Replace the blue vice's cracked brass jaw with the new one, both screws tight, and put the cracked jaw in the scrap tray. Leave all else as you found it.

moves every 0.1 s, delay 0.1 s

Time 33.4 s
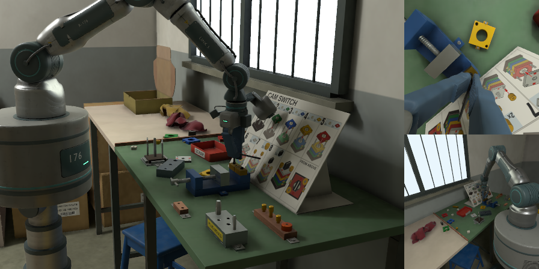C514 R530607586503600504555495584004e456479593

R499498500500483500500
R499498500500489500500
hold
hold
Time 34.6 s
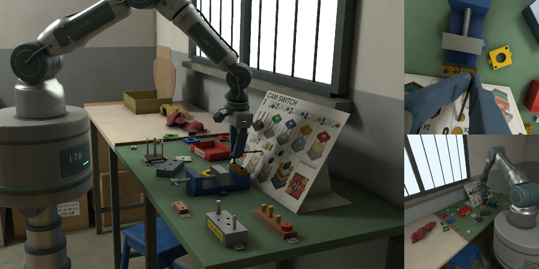C514 R529607587498600504458496591004e457481594

R497498501501455500500
R497498500500456500500
R497499500500455500500
R497499500500455500500
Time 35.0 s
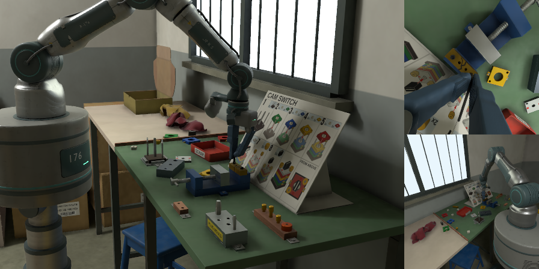C514 R528607587496600502411495546004e457481595

R497499499500456500500
R497499499500459500500
R498499499500468500500
R498498499500478500500
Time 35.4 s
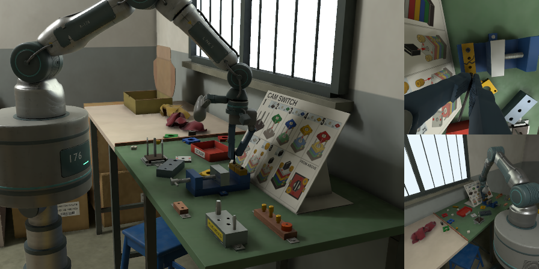C514 R527607587495600500401495491004e457481596

R499494499500489500500
R498489499
R495486495500499499500
R490488489
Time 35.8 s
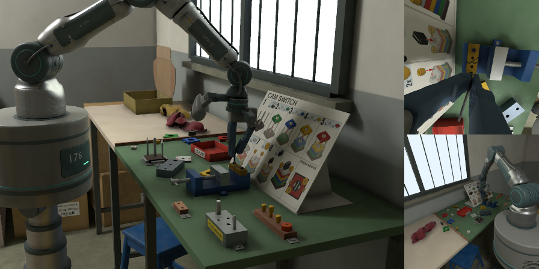C514 R527604586496600499402496480004e456478596

R482492477500497500500
R474497467500495501500
R469498459500494500500
R466499456500493500500
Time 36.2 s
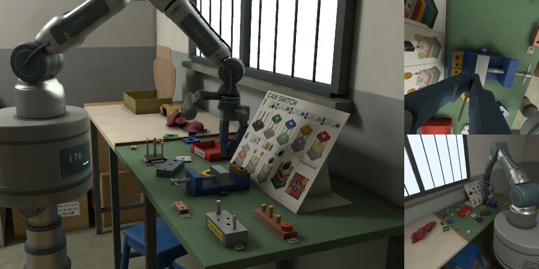C514 R518603574496600499404496474004e451473589

R465498455500493500500
R467500457500493501500
R472504464499495501500
R479512473499496500500
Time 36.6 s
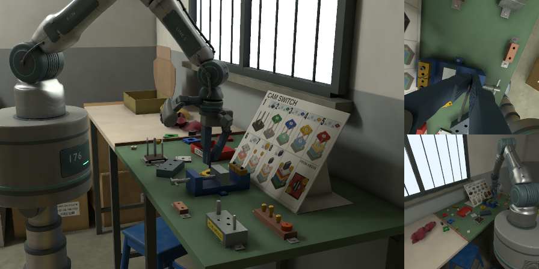C514 R505603556496600499407496465004e445469579

R488522485
R495530494
R499527499
R500518501
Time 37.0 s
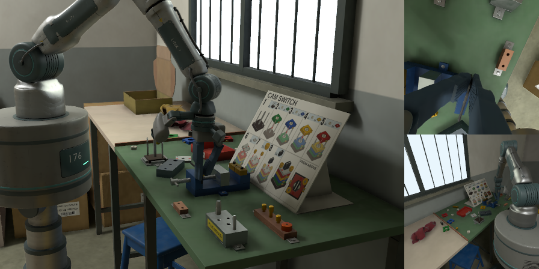C514 R502614551496600498407496463004e448475575

R499507501
R499501501500500500500
hold
R499499501
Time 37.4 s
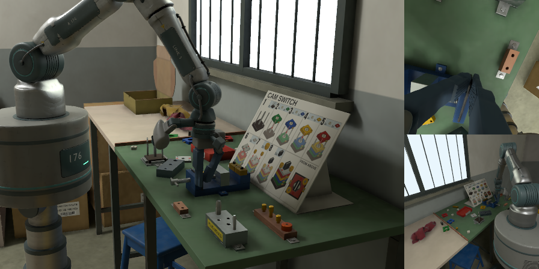C514 R502617551496600498407496463004e449477574

R499499501500500500510
R499499500500500500508
hold
hold
R499498501500500500504
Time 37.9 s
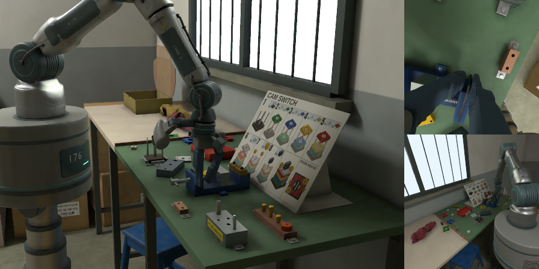C514 R502617551496600498407496463014e449477574

hold
hold
R498499500
R497497499
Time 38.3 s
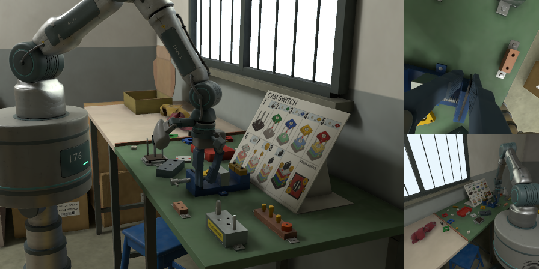C514 R502617552496600498407495463018e449477574

R497492499
R498485500
R499477502
R502472504500500500503
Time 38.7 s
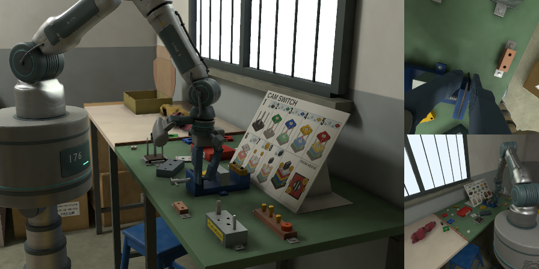C514 R502613551496600498407495463018e447473575

R508478513500500499500
R515489523500500499507
R521497534500500499500
R526499541501499499504
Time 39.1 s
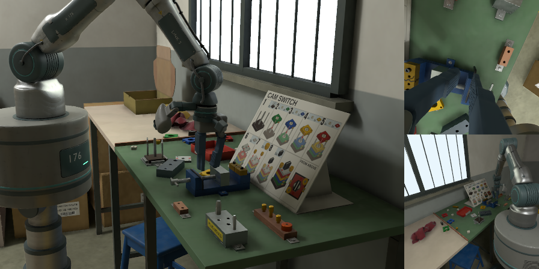C514 R506605558497600498407496463025e447471581

R528499545501499498500
R529499545501500498504
R527499543
R523500538501500498500
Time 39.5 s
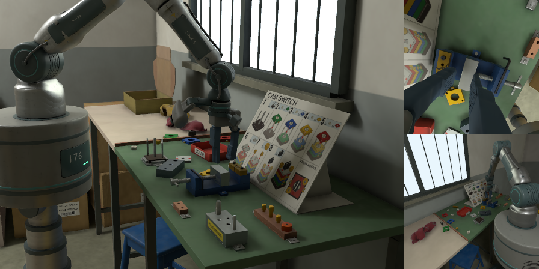C514 R518606577498600499407498463033e452474591

R517499527
R510498516
R504499507
hold
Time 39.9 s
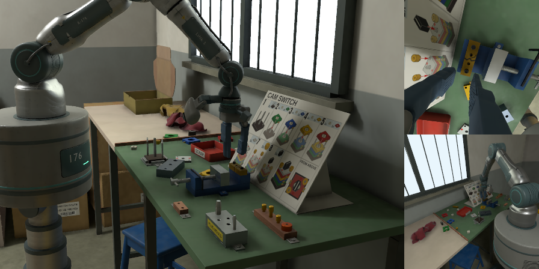C514 R524606587500600499407500462033e454476596

hold
hold
hold
hold
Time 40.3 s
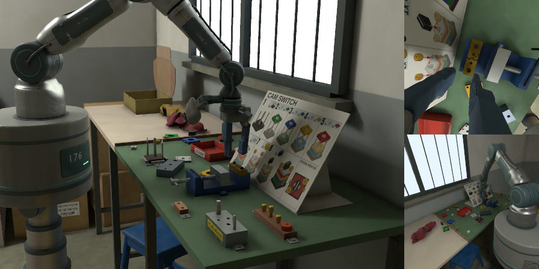C514 R525606588500600500407500462033e454476596

hold
hold
hold
hold
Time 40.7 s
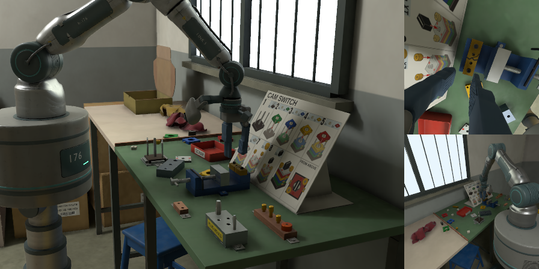C514 R525606588500600500407500462033e454476596

hold
hold
R498503502
R498507503
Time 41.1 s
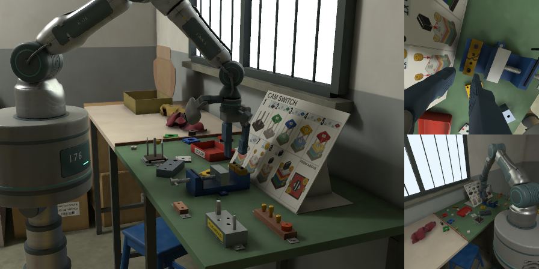C514 R525606588500600500407500462033e454476596

R498510503
R500510501
R504506500
R508501498
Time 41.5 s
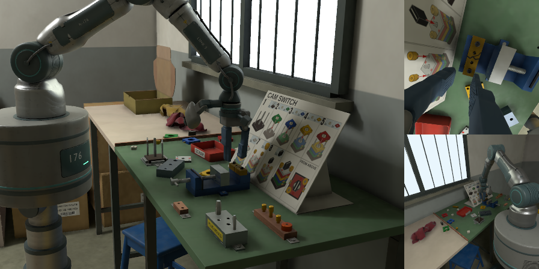C514 R525611589500600500407500462033e456479596

R508498492
R509498486
R510498481
R509498481
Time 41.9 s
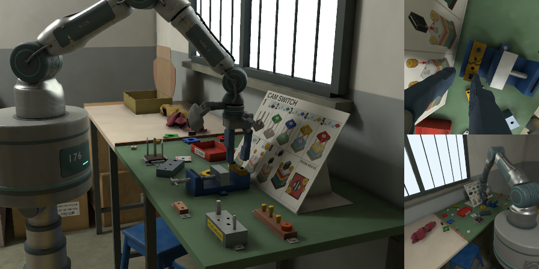C514 R527611585499600500407499462033e458482594

R503498487
R496498497
R487498514
R485498527
